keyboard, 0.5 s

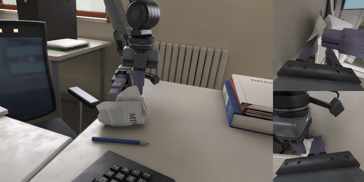R 22 215 566, 2 100 1, 100 -2 -5, 1. L -40 248 546, -25 36 -90, -22 -92 -31, 51. Base. Camera 291, 3 36 93, 100 -7 0

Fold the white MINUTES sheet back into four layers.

R> x1 L> d5 r6 w14 k1 e1 l3
